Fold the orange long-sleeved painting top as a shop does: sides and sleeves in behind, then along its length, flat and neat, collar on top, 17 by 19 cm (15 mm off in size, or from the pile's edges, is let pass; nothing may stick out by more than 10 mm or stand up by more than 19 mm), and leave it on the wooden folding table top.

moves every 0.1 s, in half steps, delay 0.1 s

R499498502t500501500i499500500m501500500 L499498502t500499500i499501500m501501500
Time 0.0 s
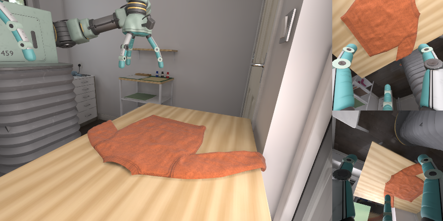C518 R414499332500600500543500590142t500418647i571541647m429541647e366463285 L477505397500600500457500410142t500582647i571459647m429459647e465454467

R501498506500498500500t500509500i492496500m508496500 L499498504500498500500t500491500i492505500m508505500
R504500514500494500500t500512500i490494500m510494500 L501500511500494500500t500488500i490506500m510506500
R508504522500488500500t500511500i491494500m509494500 L502502517500490500500t500489500i490505500m510505500
R510506529500486500500t500508499i491495499m509495499 L504504524500486500500t500492500i491505500m509505500
R514508534500484500500t500506500i491495500m509495500 L504506527500484500500t500494500i490505500m510505500
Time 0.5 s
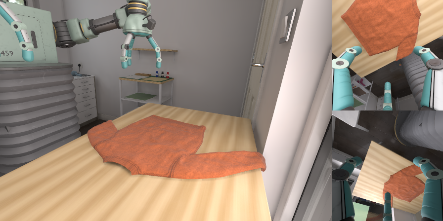C518 R415500334500600500539500592122t500431647i560534647m440534647e369463286 L477505399500600500460500408122t500569647i560465647m440465647e465455468

R517508537500482500500t500505500i491495500m509495500 L506506528500482500500t500495500i490506500m510506500
R517510539500480500500t500506500i490494500m510494500 L506508531500480500500t500495500i491506500m509506500
R519512541500478500500t500507500i490494500m510494500 L506508531500478500500t500493500i490506500m510506500
R519516543500476500500t500508500i490494500m510494500 L506510533500478500500t500492500i490506500m510506500
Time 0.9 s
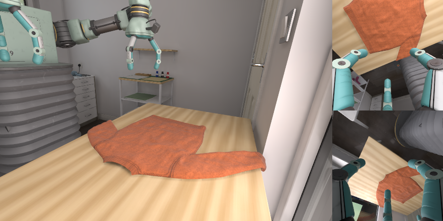C518 R418502340499600500529500596099t500439647i548528647m452528647e375464289 L479507404500600500471500404100t500562647i548472647m452472647e465456473

R520518545500474500500t500508500i490494500m510494500 L508512535500476500500t500492500i490506500m510506500
R521520548500472500500t500508500i490494500m510494500 L508514535500474500500t500492500i490506500m510506500
R522520549501470498500t500508500i496497500m504497500 L510514536500472500500t500491500i489506500m511506500
R524522550500470497500t500508500i495497500m505497500 L508516538500472500500t500492500i491505500m509505500
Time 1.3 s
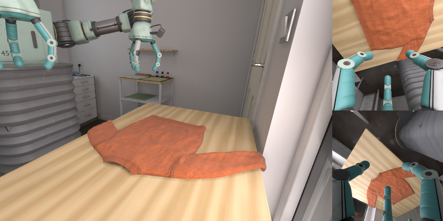C518 R422505347499600500514500599075t500449647i537521647m463521647e383465294 L480510409500600500485500401075t500552647i536479647m464479647e465459478

R524526550501470498500t500511500 L508516538500472500500t500489500i495503500m505503500
R523530552500468500500t500503500i494497499m506497499 L507518536500470500500t500488500i497502500m503502500
R523532552500468500500t500513497i481489494m519489494 L510518536500470500500t500491500
R523532552498466499500t500503499i497499499m503499499 L508520535501468498500t500493498i488506496m511506496
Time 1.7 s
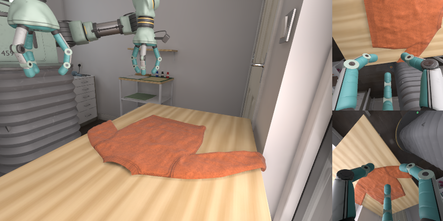C518 R426510356499600500495500600061t500458647i532518646m468518646e390467299 L482513416500600500503500400055t500538647i529483647m471483647e465462484

R522534549501466498500t500512498i491495497m509495497 L508522535501468498500t500496500i499500500m501500500
R522536549500466500500t500498502i510506503m490506503 L508522535501468498500
R521538548500466500500t500498501 L508524535500466500500
R521538548500466500500 L508524532500466500500
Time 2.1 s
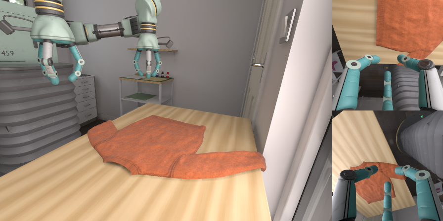C518 R431517364500600500475500597049t500465646i527516645m473516645e397470306 L484517422500600500522500402048t500533647i527484647m473484647e464465490

R519540546501464498500 L509526530500466500500
R520540545501464498500 L509524528500468500500
R519540543501464498500 L507526526500468500500
R517540542500466500500 L507524523500468500500
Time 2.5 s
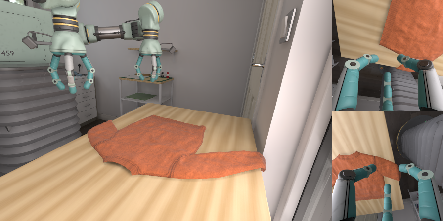C518 R435524373500600500455500589060t500462646i533519647m467519647e403474312 L486522427500600500541500409050t500533647i528484647m472484647e463469494

R516542541500468500500 L507526523500468500500
R515542538501470498500 L506526521500468500500
R515544535501470498500 L506526521500468500500
R515546533501472498500 L506526518501466498500
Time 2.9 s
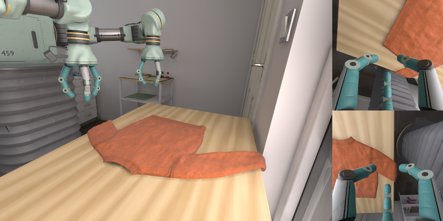C518 R438533381500600500437500577060t500462646i533519647m467519647e407477318 L488528432499600500560500420050t500533647i528484647m472484647e463473497

R513548531500472500500 L505526517501466498500
R512548530500474500500 L504526514501468498500
R510546529500474500500 L504526514500470500500
R508546525500476497500 L504526514500472500500
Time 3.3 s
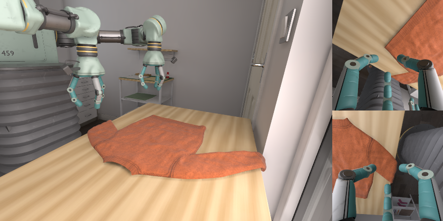C518 R441540385499600500426500567060t500462646i533519647m467519647e410482323 L489532434500600500573500431050t500533647i528484647m472484647e462476499

R510544523500478497500 L503524513500472500500
R506544521501480498500 L502522510500474500500
R506540521500480500500 L502522507500476500500
R505536517500482500500 L501520506500480500500
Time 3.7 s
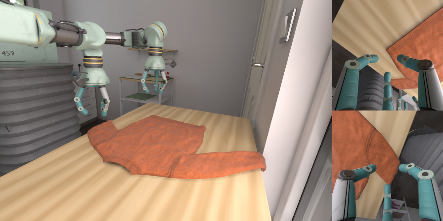C518 R443548390500600500418500557060t500462646i533519647m467519647e412486327 L490537436500600500583500444050t500533647i528484647m472484647e462480501

R506534515500484500500 L501520506500482500500
R504528514500486500500 L499516504501484498500
R502526510500488500500 L499514504501484498500
R501516506501492498500 L497508503
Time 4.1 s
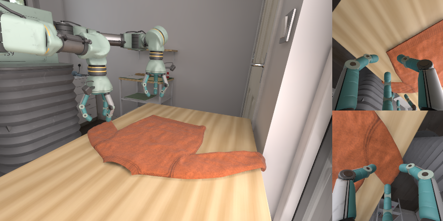C518 R444555392500600500413500549060t500462646i533519647m467519647e413489330 L491540437500600500589500453050t500533647i528484647m472484647e461482501

R500508503 L499502502498494499500
R499500502501498498500 L497498500
R497498500
hold
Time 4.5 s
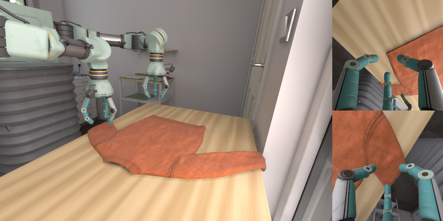C518 R444556393500600500411500546060t500462646i533519647m467519647e413490330 L491542438500600500590500457050t500533647i528484647m472484647e461483502

hold
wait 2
R496494499 L496494499
hold
hold
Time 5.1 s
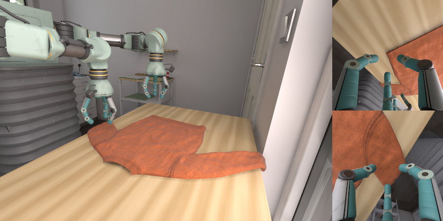C518 R444556393500600500411500546060t500462646i533519647m467519647e413490330 L491541438500600500590500457050t500533647i528484647m472484647e461483502

hold
R497498497 L497496497
R497504497
R497510497
R497518497
R498522499
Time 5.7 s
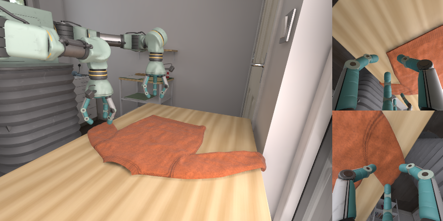C518 R444557393500600500411500546060t500462646i533519647m467519647e413491330 L491541437500600500590500457050t500533647i528484647m472484647e461483502

R498526499
R498526499
R497522497
R498516499
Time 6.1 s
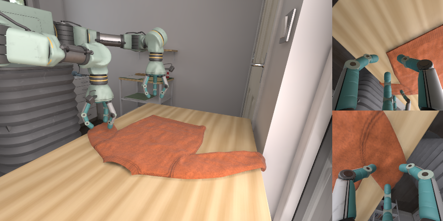C518 R444562393500600500411500546060t500462646i533519647m467519647e413494330 L491541437500600500590500457050t500533647i528484647m472484647e461483502

R497510497
hold
hold
R497498500
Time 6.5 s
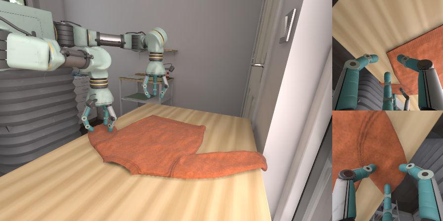C518 R444564392500600500411500546060t500462646i533519647m467519647e413495330 L491541437500600500590500457050t500533647i528484647m472484647e461483502

hold
hold
R497500500
R497502500
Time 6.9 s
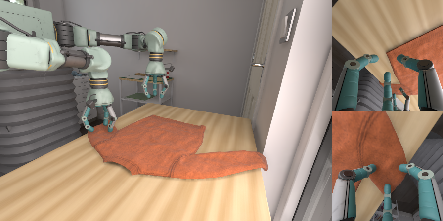C518 R444564393500600500411500546060t500462646i533519647m467519647e413495330 L491541437500600500590500457050t500533647i528484647m472484647e461483502

hold
R498500499
hold
hold
R498500499
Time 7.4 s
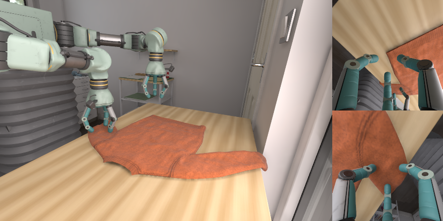C518 R444565393500600500411500546060t500462646i533519647m467519647e413496330 L491541437500600500590500457050t500533647i528484647m472484647e461483502

R497502497
R496504499i500500499
Rm500499499
Ri500499500
R498502499
hold
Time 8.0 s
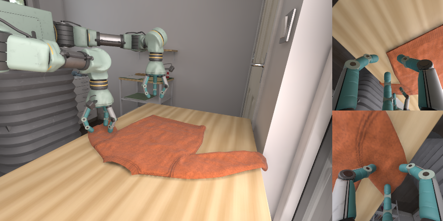C518 R444565393500600500411500546060t500462646i533519646m467519646e413496330 L491541438500600500590500457050t500533647i528484647m472484647e461483502

hold
R500502497t500504501i496498501m503498501
R503502497
R503502497t500505500m504498500
R503502497t500506500i496497500m504498500
R503502497t500506500i496497500m504498500
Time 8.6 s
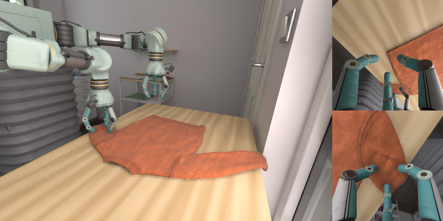C518 R445565392500600500411500546053t500466647i530518647m470517646e413496330 L491541437500600500590500457050t500533647i528484647m472484647e461483502

R504502495t500506500i496497500m504498500
R504504495t500506500i496497500m504498500
R504504495t500506499i496497500m504497500
R503504497t500506499i496497500m504497500
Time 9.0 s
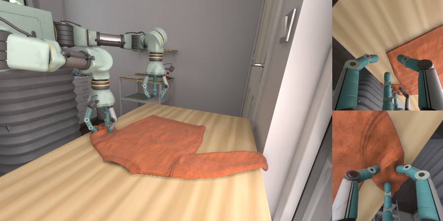C518 R446565392500600500411500546042t500473647i525515646m474515646e413496330 L491541437500600500590500457050t500533647i528484647m472484647e461483502

R503504497t500506500i496497500m504497500
R503502497i496497500m504497500
R504502495t500505500
R503504497t500505500i497498500m504497500
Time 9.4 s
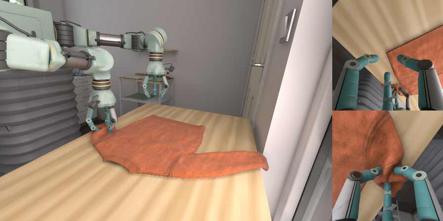C518 R447565391500600500411500546031t500479647i521512646m479513646e413495330 L491541437500600500590500457050t500533647i528484647m472484647e461483502

R503504497t500505500i496498500
R503504497t500505500i497498500m504498500
R503504497t500505500i497498500m504498500
R503504497t500505500i497498500m504498500
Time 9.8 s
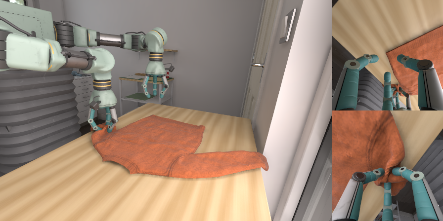C518 R448565391500600500411500546021t500484647i517510646m483511646e413495330 L491541437500600500590500457050t500533647i528484647m472484647e461483502

R503504497t500505500i497498500m503497500
R503504497t500505500i497498500m503497500
R503504497t500505500i497498500m503497500
Rt500505500i497498500m504497500
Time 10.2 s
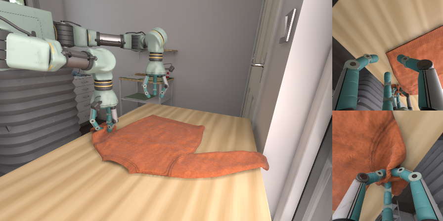C518 R449565390500600500411500546011t500491647i513508646m487508646e413495331 L491541437500600500590500457050t500533647i528484647m472484647e461483502

Rt500505500i497497500
Rt500499500i496497500m504497500
Ri496497500m501499500
Rt500499499i495497499
Ri494497499
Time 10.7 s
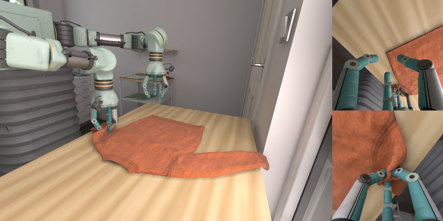C518 R449565390500600500411500546008t500491647i510506647m488507647e413495331 L491541438500600500590500457050t500533647i528484647m472484647e461483502

Ri498499499m502498499
Rt500512494i486492491m515491491
Rt500522487i475485480m527484480
Rt500528481i468481471m533481471
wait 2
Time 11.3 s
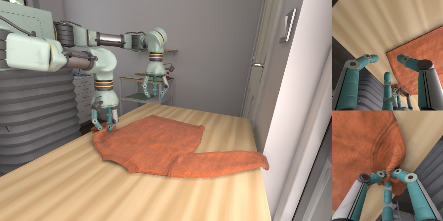C518 R450565390500600500411500546003t500493646i509506646m491507646e413495331 L491541437500600500590500457050t500533647i528484647m472484647e461483502

hold
R496492499
R497482497
R498472496
R501464496
